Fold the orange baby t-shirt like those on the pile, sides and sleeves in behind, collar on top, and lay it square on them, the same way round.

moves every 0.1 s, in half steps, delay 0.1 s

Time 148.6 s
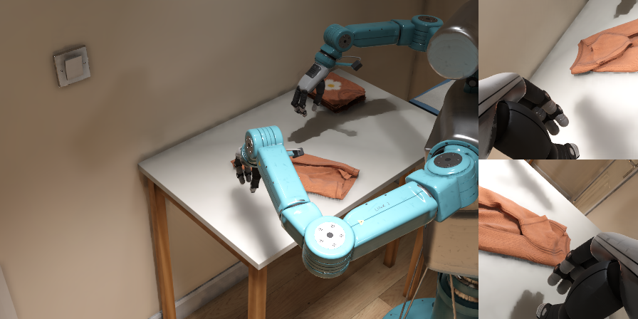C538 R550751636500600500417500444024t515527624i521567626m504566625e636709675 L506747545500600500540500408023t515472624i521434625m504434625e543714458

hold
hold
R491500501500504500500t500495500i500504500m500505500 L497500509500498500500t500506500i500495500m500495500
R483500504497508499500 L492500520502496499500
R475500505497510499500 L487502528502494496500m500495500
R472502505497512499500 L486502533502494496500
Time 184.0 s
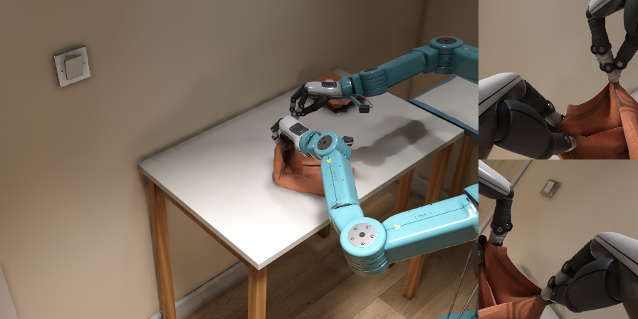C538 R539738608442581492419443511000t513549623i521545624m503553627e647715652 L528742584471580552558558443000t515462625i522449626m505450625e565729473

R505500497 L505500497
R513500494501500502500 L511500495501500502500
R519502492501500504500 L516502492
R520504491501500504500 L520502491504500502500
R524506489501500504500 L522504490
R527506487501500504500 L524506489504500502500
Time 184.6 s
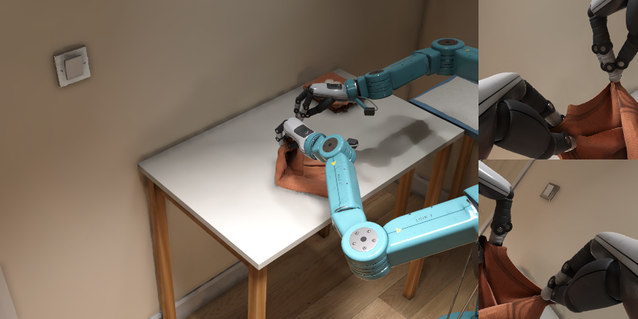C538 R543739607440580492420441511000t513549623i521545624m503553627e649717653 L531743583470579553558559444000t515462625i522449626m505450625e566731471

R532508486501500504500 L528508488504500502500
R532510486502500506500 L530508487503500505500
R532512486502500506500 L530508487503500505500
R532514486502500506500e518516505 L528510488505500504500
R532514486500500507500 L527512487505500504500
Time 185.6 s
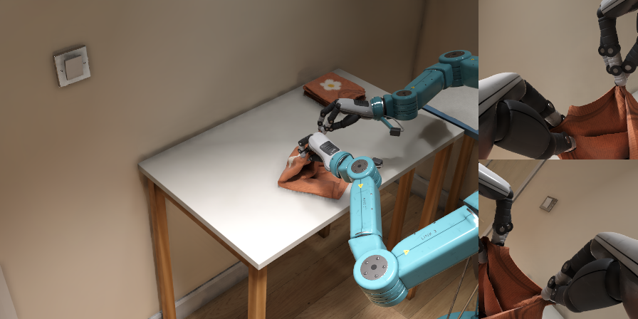C538 R558745600432573494427432510000t513549623i521545624m503553627e659728655 L545748577464573559553567449000t515462625i522449626m505450625e573741463

R515514494501500504500 L513512494502500503500
R511510495 L511510495
R505506497
R502502499
L500502500
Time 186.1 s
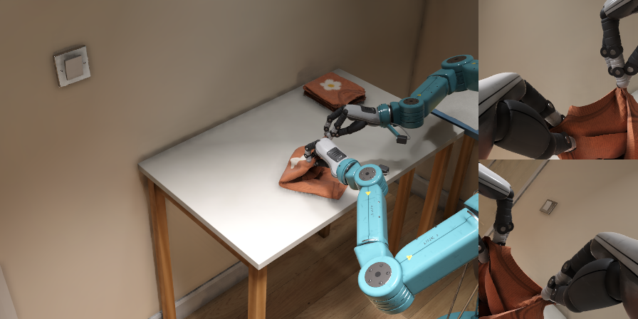C538 R562748598430571494429430510000t513549623i521545624m503553627e661731655 L548750575463571560552569450000t515462625i522449626m505450625e575744461

hold
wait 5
R504504499 L504502499501500502500
R509506496499500503500 L508504497504500502500
R514508493501500504500 L513506494
R517510493501500504500 L516508492502500503500
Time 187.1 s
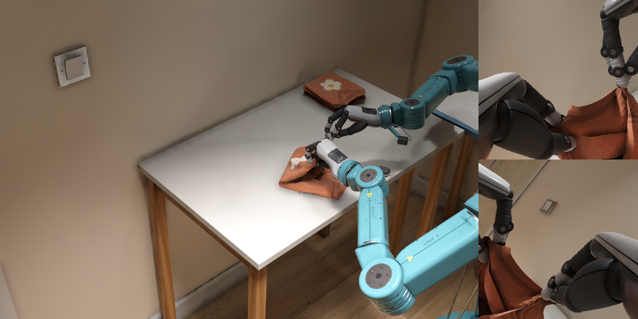C538 R563749598429571494429430510000t513549623i521545624m503553627e662732655 L549751575462570560552570451000t515462625i522449626m505450625e576745461

R519514492501500504500 L518510490503500505500
R520518491501500504500 L518512490505500504500
R522518490502500506500e513514498 L520514491505500504500
R522518490502500506500 L522516490503500505500
R522522490501500504500 L520518491503500505500
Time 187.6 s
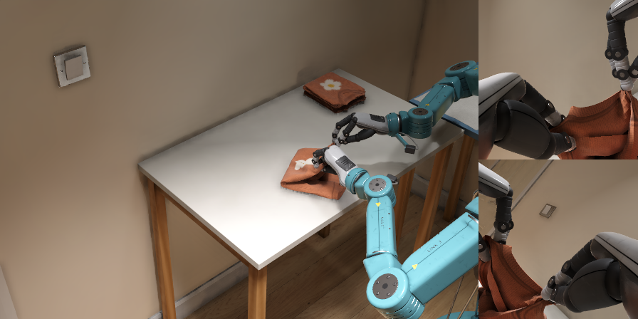C538 R568752596426567495433427509000t513550623i521545624m503553627e666736654 L554754573460567563549573453000t515462625i522449626m505450625e581749458

R522522493500500507500 L520518491505500504500
R520522494500500507500 L520518491505500504500
R519522492502500506500 L519516492503500505500
R516520492501500504500 L515516494502500503500
R513518494501500504500 L513514494504500502500e512508492
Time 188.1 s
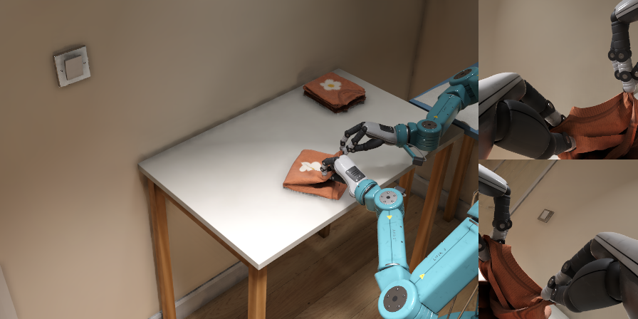C538 R574758593422563495437423509000t513550623i521545624m503553627e670741653 L559758570457563565546577456000t515462625i522449626m505450625e587755455

R509514496 L509512496
R508512497501500502500 L508510497501500502500
L504506499
L502502499
hold
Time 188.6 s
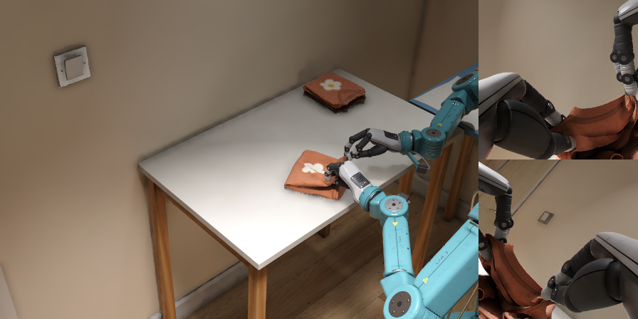C538 R576761592421561496439421508000t513550623i521545624m503553627e673744652 L562761569456561566545579457000t515462625i522449626m505450625e589756454

hold
R503502501499500503500 L502502499501500502500
R504504499501500504500 L502504499504500502500
R509508499501500504500 L503508501505500504500
R511508498500498507500 L504510499504500507500
R511510498501500509500 L505510497506500506500
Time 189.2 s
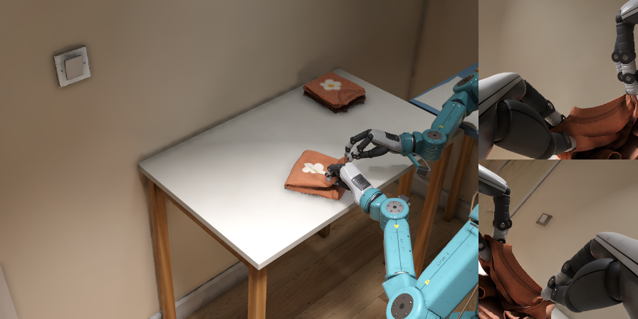C538 R577762592419559496441420508000t513550623i521545624m503553627e674745651 L562762569455559567543580459000t515462625i522449626m505450625e591758454

R511510498501500509500 L505510497506500506500
R511508498501500509500 L504510499506500506500
R509510499500500507500 L504508499504500507500
R509508499502500506500 L504508499504500507500
R508506497501500504500 L504506499
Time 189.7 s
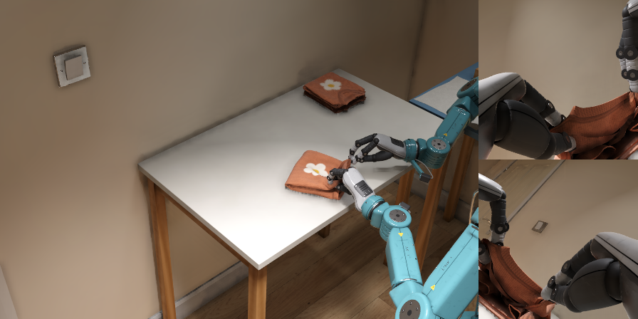C538 R580764592415553496447415507000t513550622i521545624m503553627e677748650 L563764569452553570539584463000t515462625i522449626m505450625e596761453

L502504499503500501500
hold
hold
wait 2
Rt507532481i496478487 L500498500
R500498500t505520489i498487493m502491494 Lt504469485i497518491m500505496
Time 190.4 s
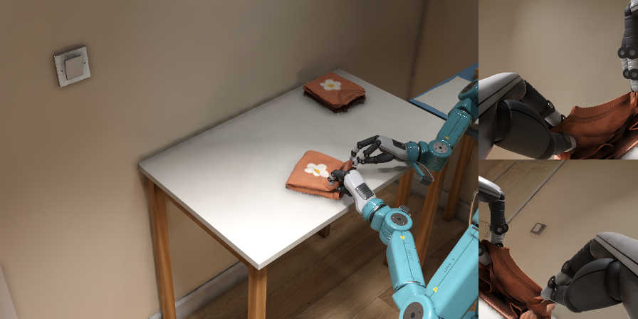C538 R581765592414551496449414507000t513550622i521545624m503553627e678749649 L564765569451551571537586464000t515462625i522449626m505450625e598762453

R498496501t503495499i500508501m501505498 L500498500t501493495i499499498m499491499
R498496501501500502500t502481502i500521502m501513499 L498498501501500502500t500510499i499485500m499483500
R500496500t502475503i500520501m500515499 L498496501t499515500i499484499m500483501
R500496500t504478503i500516501m500511500 L500496500t500517501i499483499m500488501
R499496503t501490501i500506500m500504500 L499494498t500507501i499493500m500496501
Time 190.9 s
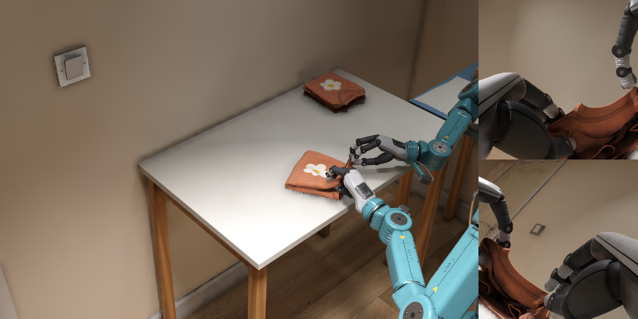C538 R580764592414550496449414507012t514535624i521562626m504564625e678748650 L563764569451550571537586465017t515468624i521437625m504435624e598762453

R499496503499500503500t500497500 Lt500501500i500499500
Ri500501500e495494503 L498496501501500502500
R500498500
L500498500
R500498500
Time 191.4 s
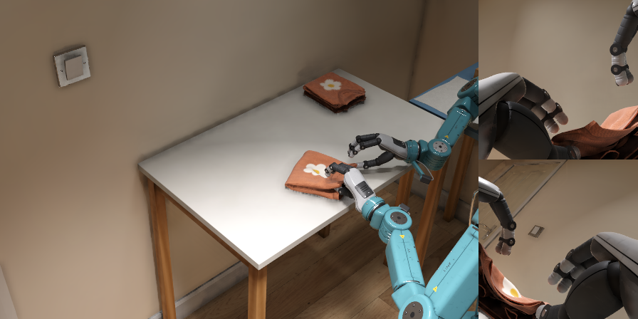C538 R580763592413549496451413507027t515525625i521568625m504568625e677747650 L563763569451549572536587465029t515475624i521431625m504431625e597762453

hold
hold
hold
R504500499 L504500495
R510500500 L508500490
R516500499 L511498488
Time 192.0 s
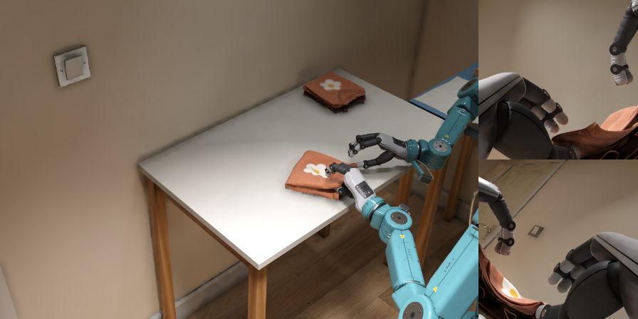C538 R581763592413549496451413507027t515525624i521568625m504568625e678747650 L563763568451549572536587465029t515475624i521431625m504431625e598762452

R519500499 L514498485
R520500501 L516500484
R522498500 L517500482
R522498500 L515498480499500498500
R520498501501500497500 L515496480498500497500
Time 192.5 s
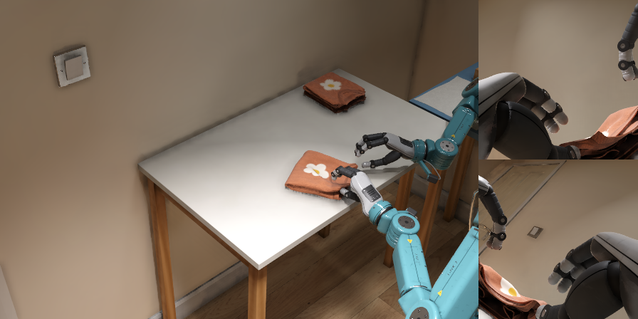C538 R586762592413549496451413507027t515525624i521568625m504568625e681747651 L567763564451549572536587465028t515475624i521431625m504431625e600761448

R518496502499500496500 L515496483496500498500
R517494503500500493500 L513496484495500496500
R514494503500500493500 L512494485497500495500
R511492502498500494500 L510494486498500497500e491484487
R509494503 L507496488498500497500e491486490
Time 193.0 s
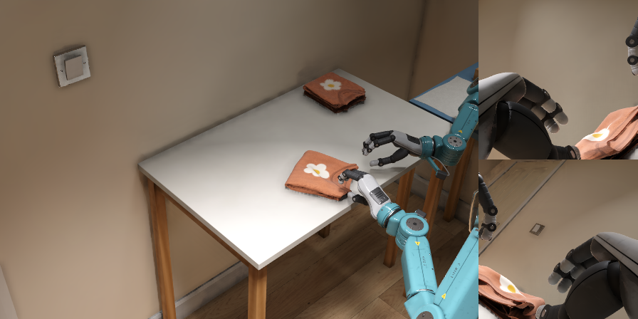C538 R591761593415553496447416507027t515525624i521568625m504568625e685745653 L571762559452553570539584463028t515475624i521431625m504431625e601758443

R507494503499500498500 L503496493e496492493
L502498496497500499500e501498497
hold
L500500500500500500500
hold
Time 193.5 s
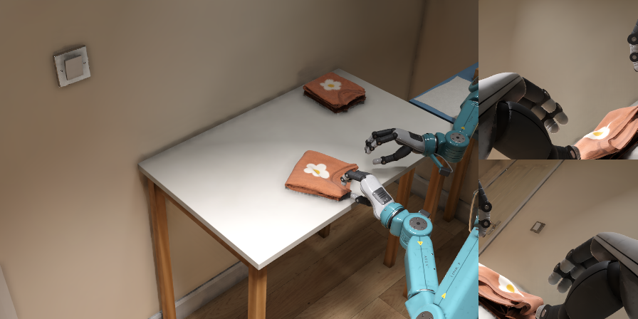C538 R592760593416555496445417508027t515525624i521568625m504568625e686743654 L572761558453555569540583461028t515475624i521431625m504431625e599756442

B500501499
B497506493
B492517482
B487529469
R500500497502500499500 B484540458
B481548450
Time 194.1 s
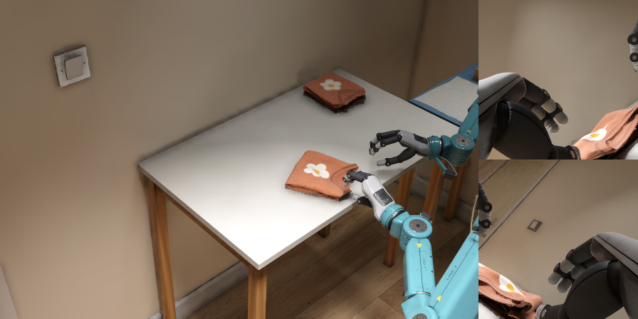C538 R596760591416555500446417511027t515525624i521568625m504568625e693743646 L574761556457555571538583459028t515475624i521431625m504431625e595756439

R499500498 B478554444
B477556441
B478556442
B480552445
B482546451
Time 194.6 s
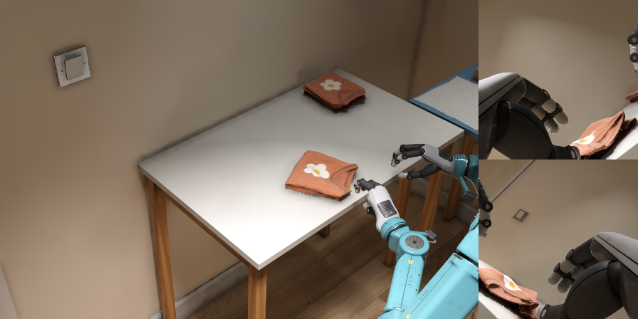C538 R607760578418555516448417521027t515525624i521568625m504568625e715743610 L579761549471555578530583453028t515475624i521431625m504431625e575757429

B485538460
B488527471
B493515483
hold
hold
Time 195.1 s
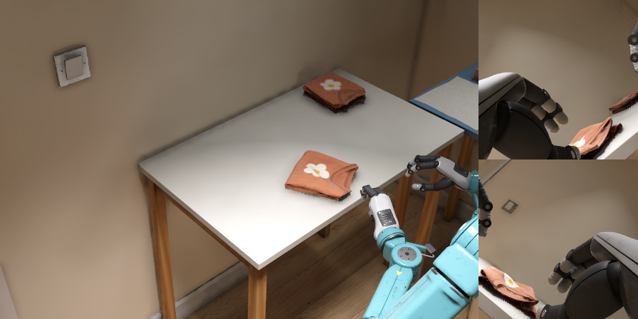C538 R614760566422555529452417529027t515525624i521568625m504568625e724743585 L582761542484555582522583449028t515475624i521431625m504431625e561756425

hold
hold
hold
hold
R492496505498500496500t500496500i500504500m500504500 L500502500t500505500i500495500m500495500
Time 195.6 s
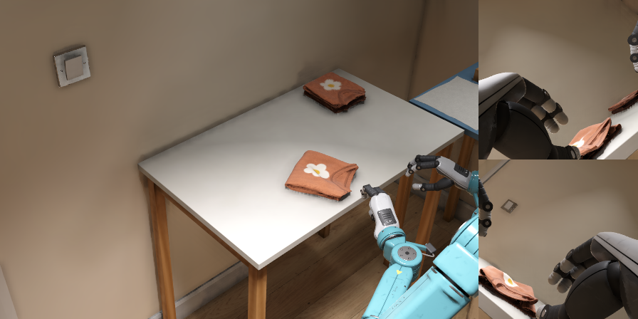C538 R614760567422555529452417529027t515525624i521568625m504568625e724743586 L582761542484555582522583449028t515475624i521431625m504431625e561756425

R485490509497500493500t500490500i500510500m500510500 L500504500502500501500t500510500i500490500m500490500
R481486511497500491500t500487500i500514500m500513500 L502504501503500502500t500514500i500486500m500486500
R477484514496500488500m500510500 L503504499503500502500
R473484516494500487500t500494500 L503506499503500502500
R471482519494502484500 L503508499504500500500
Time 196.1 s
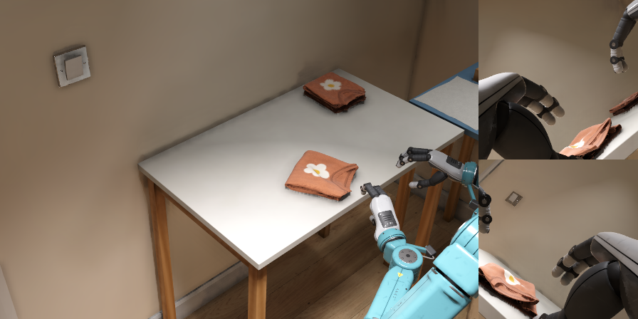C538 R610758569426561528447421531052t515514625i521581625m504581625e721741588 L582762542484553583521584450054t515487624i521418625m504418626e562757425

R467480522492502483500 L503508499504500500500
R462480523493500481500 L501508498505500503500
R459482523491500480500e449464527 L501508498505500503500
R456484524490500479500 L503510499505500503500
R452488526491500477500 L503510499505500503500
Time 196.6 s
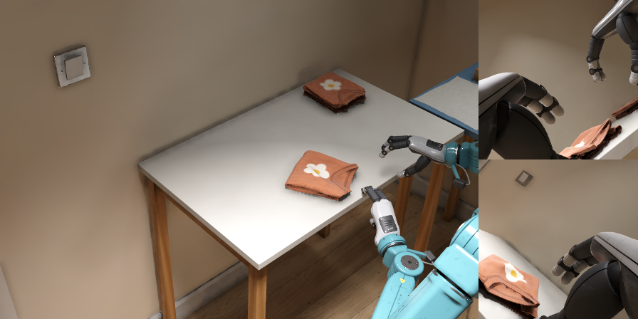C538 R600753575438575523434435537056t515511625i521583625m504582625e710735594 L583764542482549585519587454058t515489624i521417625m504416625e565759424

R451492528492500476500 L503510499506500502500
R451494528490500475500 L503510499508500503500
R448494529490500475500 L504510500507500504500
R447494528490498475500e438454508 L503512499505500503500
R445494526490498475500e436452504 L503512499505500503500
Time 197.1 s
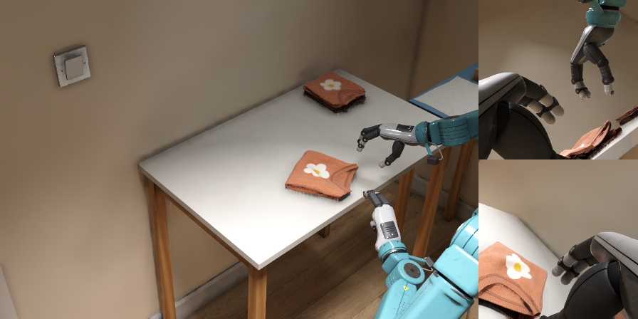C538 R588752582455588516422453541056t515511625i521583625m504582625e694725598 L584766542481544588516590459058t515489624i521417625m504416625e567761423

R447496528492498476500 L503510499507500504500
R447496528492498476500 L503510499508500503500
R448496526492500476500 L503510499506500502500
R450498522492500478500 L503510499505500503500
R453502522493498481500 L504510498505500503500
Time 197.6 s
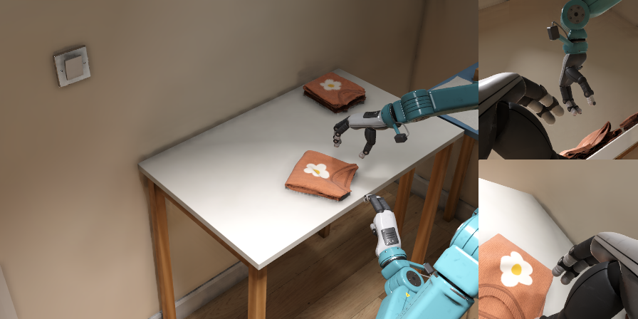C538 R573751589479598508412478543056t515511625i521583625m504582625e677715597 L584769542480537591514593465058t515489624i521417625m504416625e569762424

R457504522494498484500 L503508499505500503500
R460508517495500485500 L503508499
R463514517496500488500 L503508499503502502500
R467516514496498488500 L503506499504502500500
R472516513497498491500 L500504500503500502500
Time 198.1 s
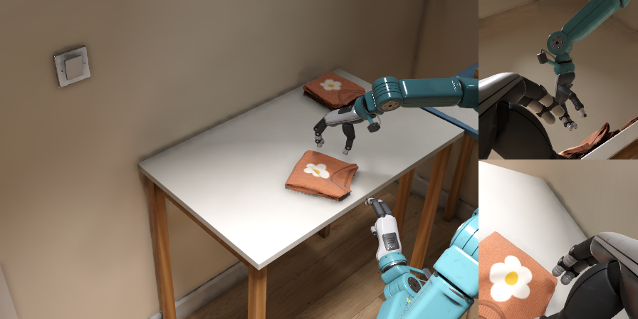C538 R563754594494600502410494542056t515511625i521583625m504582625e662711591 L585771542479533592511594469058t515489624i521417625m504416625e569763425

R476514511498500492500 L500504500503498502500
R480512509499500494500 L502504501
R488506504499500497500
R496502502
hold
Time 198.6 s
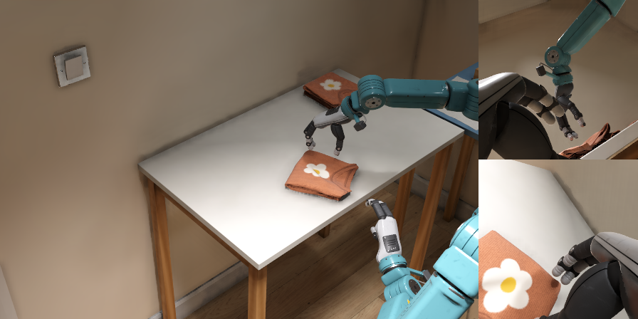C538 R558757596500600500409500542056t515511625i521583625m504582625e653711584 L586772542478531593510595471058t515489624i521417625m504416625e570763426

hold
R500504500
R502510501
R500514500
R499518502
R499520502e498502499
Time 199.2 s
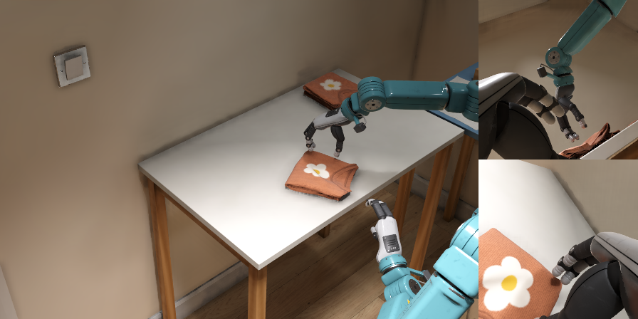C538 R558758596500600500409500542056t515511625i521583625m504582625e653712584 L586772542478531593510595471058t515489624i521417625m504416625e570763426

R500522500
R500522500
R500524500
R499524502
R497524501
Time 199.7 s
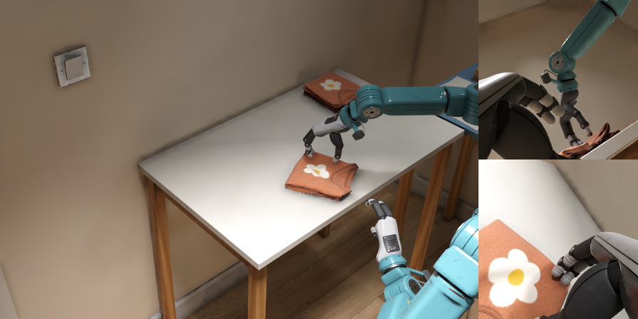C538 R558764597500600500409500542056t515511625i521583625m504582625e653714584 L585772542478531593510595471058t515489624i521417625m504416625e570763426

R498520499
R500518500
R502516501
R499512502
R499506502
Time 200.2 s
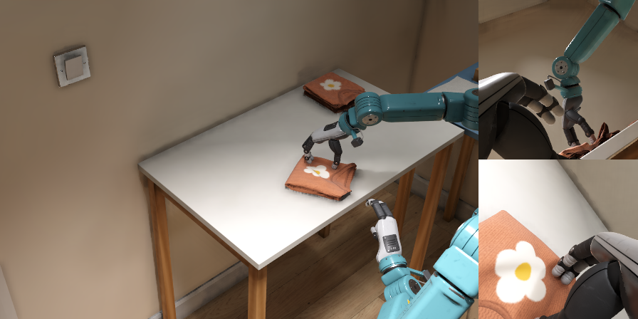C538 R558770597500600500409500542056t515511625i521583625m504582625e653716583 L586772542478531593510595471058t515489624i521417625m504416625e570763426

R500502500
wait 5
R501502503
Rt501500499
hold
hold
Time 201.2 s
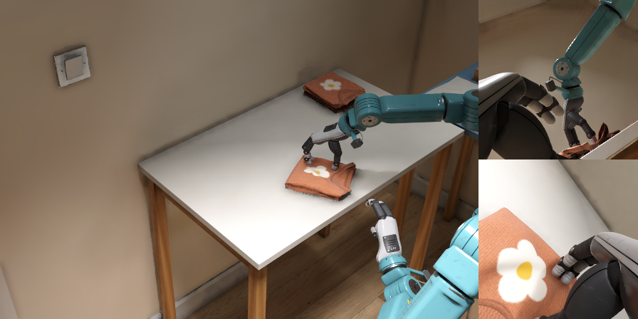C538 R558770597500600500409500542056t515511625i521583625m504582625e653717583 L585772542478531593510595471058t515489624i521417625m504416625e570763426

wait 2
R503500499500502500500t500500501i499500500
R507500497
R509502497500504500500
R510502495500506500500
R513502491500506500500t499499500i501500500
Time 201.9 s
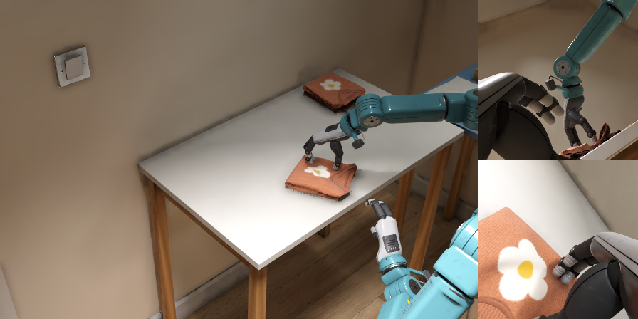C538 R559771597500600500410500543056t516512625i521583625m504582625e654717584 L585772542478531593510595471058t515489624i521417625m504416625e570763426

R514502493498506499500
R514502493498508499500
R514500493500508500500
R513500494500506500500
R512502496500504500500
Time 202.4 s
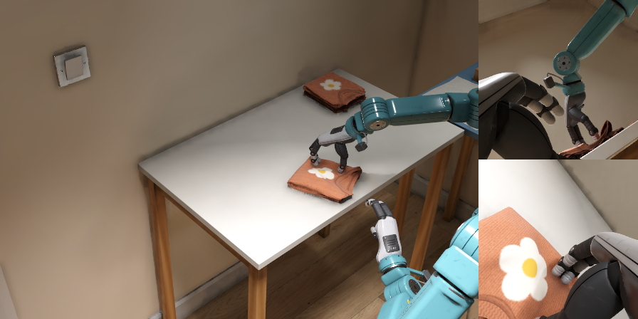C538 R562771595500600500413500549056t515512625i521583625m504582625e657717586 L585772542478531593510595471058t515489624i521417625m504416625e570763426

R510502495501504498500
R508502495
R504500498500502500500
hold
hold
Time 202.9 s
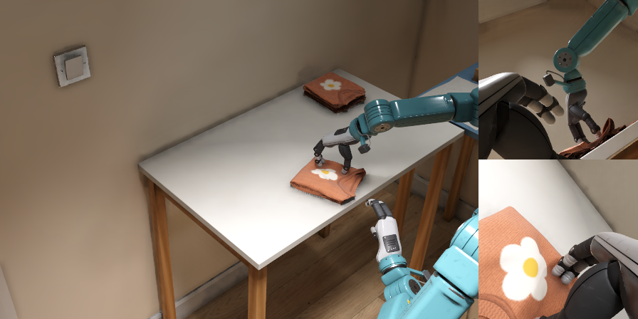C538 R565771594500600500415500552056t515512625i521583625m504582625e659718587 L585772542478531593510595471058t515489624i521417625m504416625e570763426

hold
R503502499t500498500
R507502497498502499500
R508500495498504499500
R509500494500504500500
R510500495500504500500m499500500
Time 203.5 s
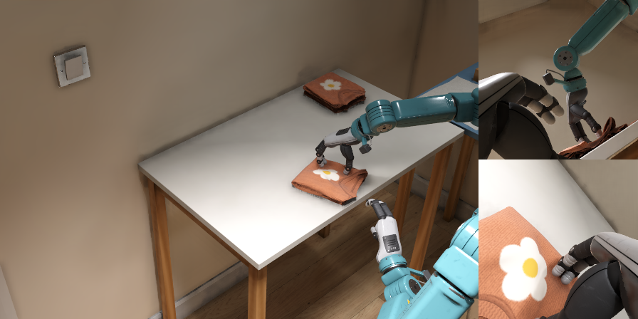C538 R566771593500600500416500554056t515511624i521583625m504582625e660718588 L585772542478531593510595471058t515489624i521417625m504416625e570763426

R513502494500506500500e509494508
R516502494500506500500
R516500494500506500500
R517500492500506500500t501500500
R518502490500508500500m501500500
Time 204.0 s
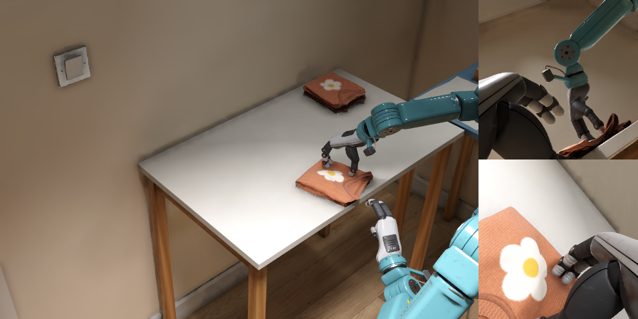C538 R570771591500600500419500558056t515511624i521583625m503582625e662717590 L585772542478531593510595471058t515489624i521417625m504416625e570764426

R518502490500508500500
R517500492498508499500
R519500493498508499500
R519502493500506500500
R517502492500506500500t499500499
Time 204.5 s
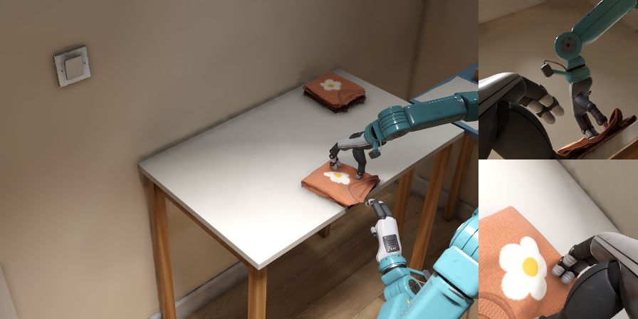C538 R575771589500600500423500564056t516511624i522583625m504582625e665718591 L585772542478531593510595471058t515489624i521417625m504416625e570764426

R515500491500506500500
R514500493501506498500
R514502493501506498500
R513502494498506499500t500499500
R510502495498504499500t500499501
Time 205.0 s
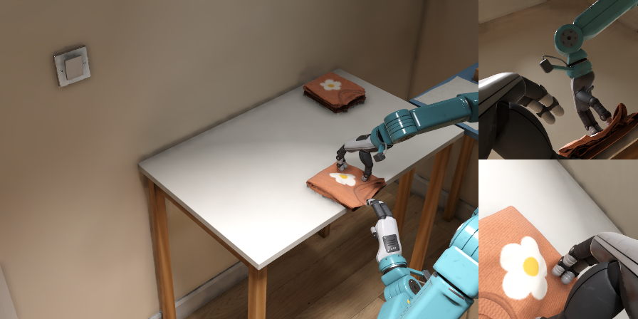C538 R579771587500600500427500568056t515512624i522583625m504583625e667718592 L585772542478531593510595471058t515489624i521417625m504416625e570764426

R509500497
R508500495500502500500
hold
hold
hold
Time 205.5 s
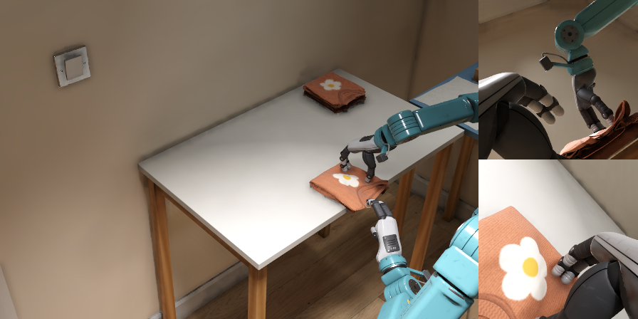C538 R581771586500600500428500570056t515511624i522583625m504583625e669719593 L585772542478531593510595471058t515489624i521417625m504416625e570764426

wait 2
L499502502t500505500i500496500m500496500
R501502498 L498506503t500506500i500494500m500494500
R502502497500498500500 L497508505
R502502497 L496510507
R502500497500498500500 L496510507
R503500495500498500500 L496510507
